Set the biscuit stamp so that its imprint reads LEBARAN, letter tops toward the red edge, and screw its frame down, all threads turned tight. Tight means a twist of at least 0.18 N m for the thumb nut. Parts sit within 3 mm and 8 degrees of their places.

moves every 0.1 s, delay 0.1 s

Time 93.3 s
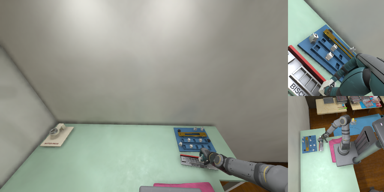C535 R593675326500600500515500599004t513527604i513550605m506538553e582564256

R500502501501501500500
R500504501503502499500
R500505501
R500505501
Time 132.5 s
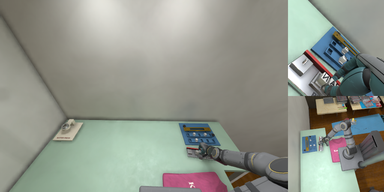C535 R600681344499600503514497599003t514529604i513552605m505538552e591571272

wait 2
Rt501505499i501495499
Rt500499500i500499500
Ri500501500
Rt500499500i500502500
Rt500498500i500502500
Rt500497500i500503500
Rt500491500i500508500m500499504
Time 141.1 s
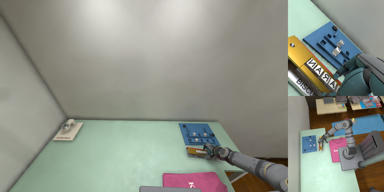C535 R608682343497600501511500599020t513516605i513560605m506537553e598578265

R499499500t500499500i500501500
Rt500498500i500502500
Rt500497500i500503500
Rt500494500i500507500m500499503
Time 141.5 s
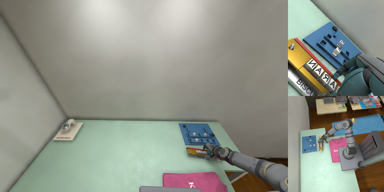C535 R608682343497600501511500599023t513514605i512562605m506537553e598577265

Rt500496500m500500505
Rm500499506
Rm500500505
Rm500500504
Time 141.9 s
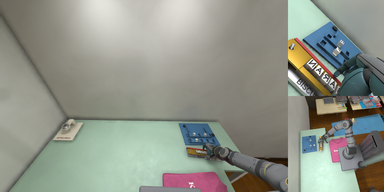C535 R608682343497600501511500599029t513510605i512568605m506536559e598577265

hold
R500496501m500500502
R500487501
R503479503503500497500
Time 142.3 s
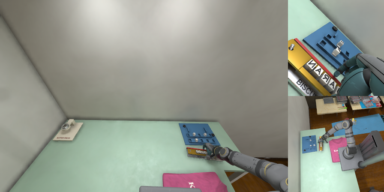C535 R608680343497600501511500599030t513510605i512568605m506536562e597576264

R509475510508501493500
R517476518512501489500
R526480527514501488500
R532485534514500488500
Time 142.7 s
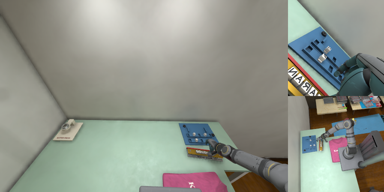C535 R614671349508599514511486598030t513510605i512568605m506536562e595574263

R536490538512500489500
R537494539508501492500
R538499540503501497500
R539504541497501502500
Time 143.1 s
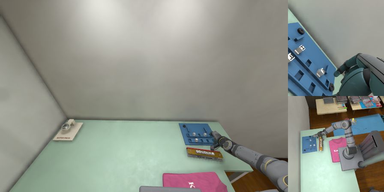C535 R628669364518595525510473596030t513510605i512568605m506536562e600583269

R539508542491501506500
R537511539487501509500
R531515534485501511500
R523518525486501511500
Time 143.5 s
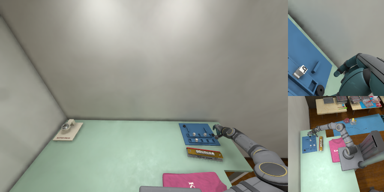C535 R641673378508599510512489599030t513510605i512568605m506536562e603599284

R512521514490501508500
R504519505494500505500
R500512500497500502500
hold
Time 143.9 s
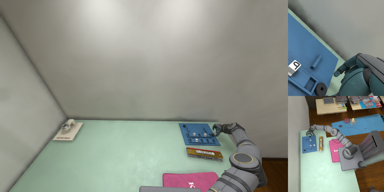C535 R644680381500600500513500599030t513510605i512568605m506536562e599611294

hold
R500499501
hold
hold
R500507500t500501500i500499500
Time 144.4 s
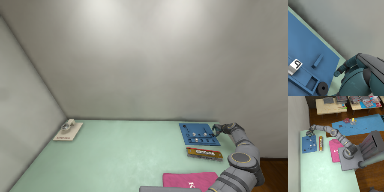C535 R644680382500600500513500599030t513510605i512568605m506536562e599611295

R500514500t500505500i500495500
R500517500
R500514500t500505500i500495500
R500509500t500504500i500494500
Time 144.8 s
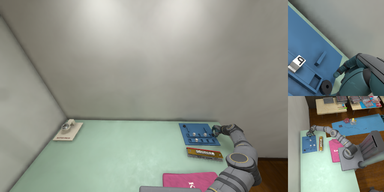C535 R644684382500600500513500599024t513513605i512564605m506536562e598615296

Rt500504500i500494500
Rt500504500i500494500
Rt500505500i500494500
Rt500505500i501494500
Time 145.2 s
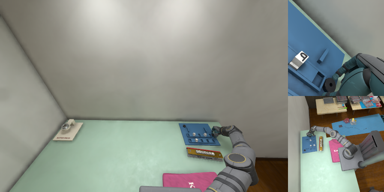C535 R644686381500600500513500599016t513518605i512557606m506536562e598616296

Rt500505500i501494500
Rt500502499i500497499
R499498500t500507498i500493497m500500499
R499490500t501511497i502490496m500500497
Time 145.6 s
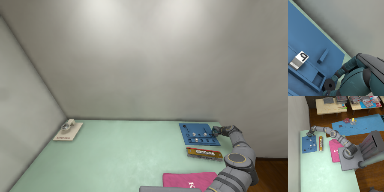C535 R644686382500600500513500599013t513519605i513554606m506536562e598616296

R500479499t501512497i502490497
R499468494504500496500m500500497
R495463485509500492500i501490497m500500497
R490466470513500488500t501510498
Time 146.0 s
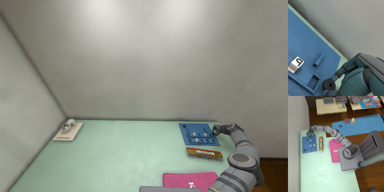C535 R644680381501600501513499599012t513521604i513554605m506537559e600610293

R485474456513500488500i501489497m500500497
R481485447509500491500
R479493444
R480501446498500502500m500500498
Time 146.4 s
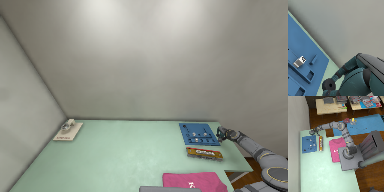C535 R641669367516597517512481597012t513521604i513554605m506537556e603589272

R483507448492499507500
R486511455488499511500
R488514462487499513500m500501498e500502481
R491516475489500512500e503508490
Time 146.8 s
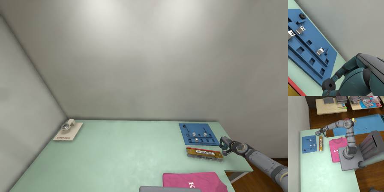C535 R634671345509599508513491599012t513521604i513553605m506537554e601583256

R495517486493500508500e504510496
R498511494
hold
hold
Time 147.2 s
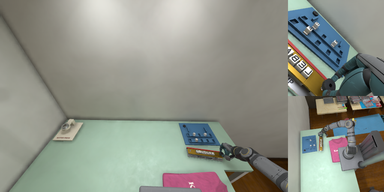C535 R632676339500600500514500599012t513521604i513553605m506538553e602585255

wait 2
R500501502
R500502502
R501504503
R501504503
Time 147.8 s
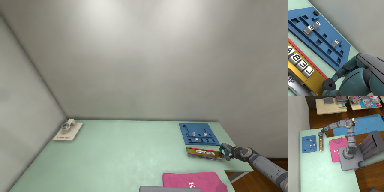C535 R632676339500600500514500599012t513521604i513553605m506538553e602586256

R501505503
R500504502
R500504501
R500504501
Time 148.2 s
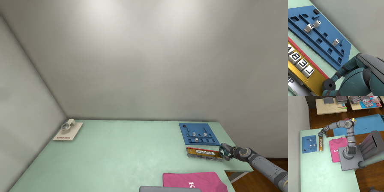C535 R633678340500600500514500599012t513521604i513553605m506538553e603587257

R500504501
R500503500
R500502500
hold
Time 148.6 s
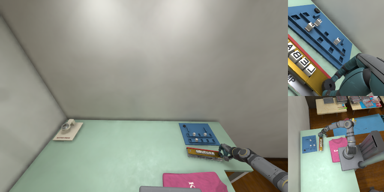C535 R633679340500600500514500599013t513520604i513553605m506538553e603587257

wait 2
Rt500500499i500500499m500500501
Rt500495500i500505500m500500502
Rt496496500i503504500m500500503
Rt490499500i509501500
Rt486504500i513496500m500500502
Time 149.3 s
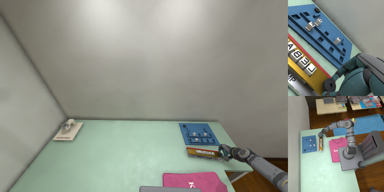C535 R633680340500600500514500599018t511517604i514557605m506538555e603588257

Rt487506500i512494500
Rt494508500i505493500m500500501
Rt503510500i499490499m500500501
Rt509513499i494488497
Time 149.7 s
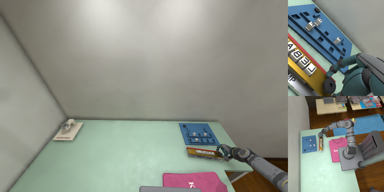C535 R633680340500600500514500599008t498523604i527551605m506538556e603588257

Rt511508500i493489497m500500501
hold
Rt510506499i494491496
Rt510507498i494491495
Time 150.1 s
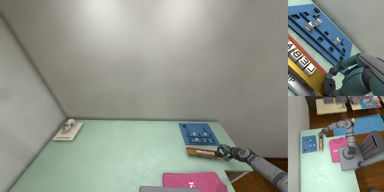C535 R633680340500600500514500599005t502525605i524549606m506538557e603588257

Rt511508498i494491495m500500501
Rt511508498i493490496
Rt511509497i494490496
Rt511510497i495489496
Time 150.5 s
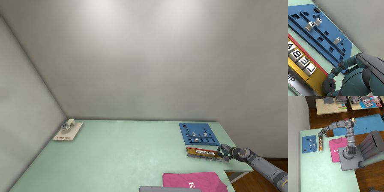C535 R633680340500600500514500599010t506522605i519552605m506537558e603588257

Ri497488496
Rt505499500i497500500
Rt503497500i498503500
Rt502495500i499504500
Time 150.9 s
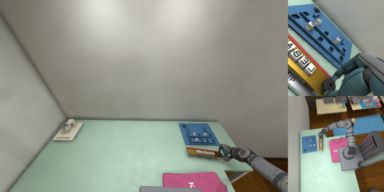C535 R633680340500600500514500599013t511520605i513554606m506538558e603588257

Rt500496500i502503499
Rt494499500i507501500
Rt488503500i512498500
Rt486506500i513494500
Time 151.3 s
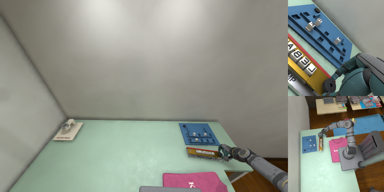C535 R633680340500600500514500599019t509516605i517557605m506538558e603588257

Rt491507500i508493500
Rt499509500i501491499
Rt507512499i495489497
Rt509513499i492488496
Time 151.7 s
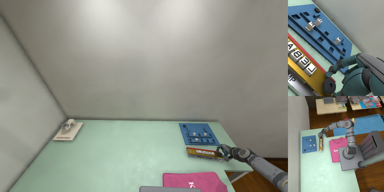C535 R633680340500600500514500599006t500524605i527549605m506538558e603588257

Rt510507500i494491497
Rt510506499
Ri494491496
Rt510508498
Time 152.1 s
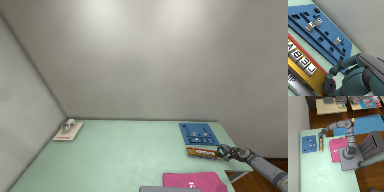C535 R633680340500600500514500599006t503525605i525549605m506538558e603588257

Rt511508497i493491495
Rt511510497i494490495
Rt510511497i494490496
Rt509512497
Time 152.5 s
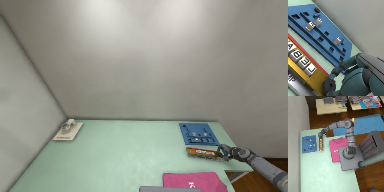C535 R633680340500600500514500599011t508521605i518552605m506538558e603588257

hold
Rt503499500i498501500
Rt501496500i498504500
Rt500495500i499504500
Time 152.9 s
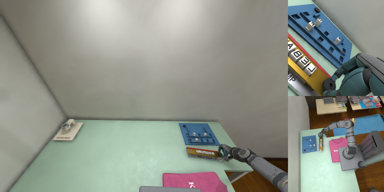C535 R633680340500600500514500599014t512519605i514554605m506538558e603588257

Rt496497500i504503500
Rt490501500i510499500
Rt486505500i513495500
Rt488507500i510494500
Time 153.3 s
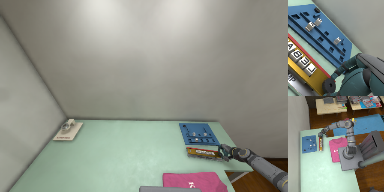C535 R633680340500600500514500599018t506517605i520556606m506538558e603588257

Rt496509499i504492499
Rt505511499i497490498
Rt509513498i493487496
Rt511507500
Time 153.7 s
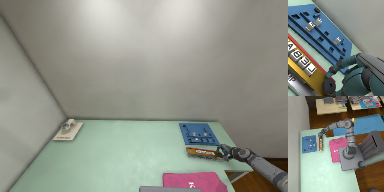C535 R633680340500600500514500599004t500526605i526548605m506538558e603588257

Rt510506500i494491497
Ri494491496
Rt510507498i493491496
Rt511508498
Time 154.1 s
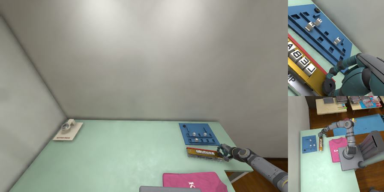C535 R633680340500600500514500599006t503525605i524549606m506538558e603588257

Rt511509497i493490495
Rt511510497
Rt510511497i495489496
hold
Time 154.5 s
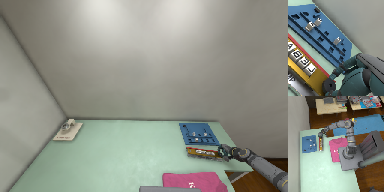C535 R633680340500600500514500599011t509521605i516553605m506538558e603588257

Rt503499500i497500500
Rt502497500i499503500
R499500501t501495500i500504500
Rt498497499i503503499
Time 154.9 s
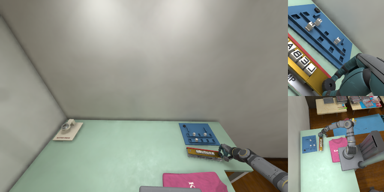C535 R633680340500600500514500599015t513518605i513555606m506538558e603588257

Rt492499500i508501500
Rt487503500i512497500
Rt487506500i512494500
Rt492508500i506493500
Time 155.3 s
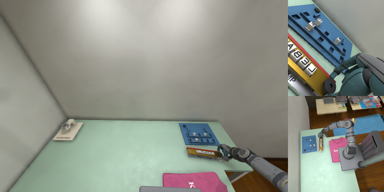C535 R633680340500600500514500599017t504517605i523556605m506538558e603588257

Rt501510500i500491499
Rt507513499i494488497
Rt510512498i493488496
Rt510507499i494491496
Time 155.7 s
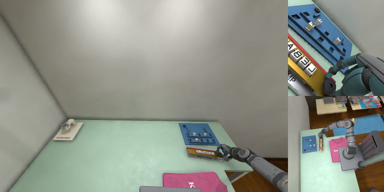C535 R633680340500600500514500599005t500526605i526548605m506538558e603588257

Rt510506499i494491496
Rt511506499i494491496
Rt511507498i493491496
Rt512508498
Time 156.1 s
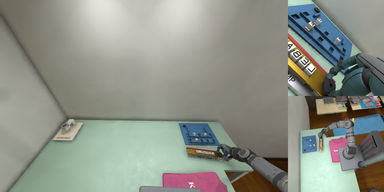C535 R633680340500600500514500599007t503524604i523550605m506538558e603588257

Rt512509498i494490496
Rt511511497
Rt510512497i496489496
Rt509512497
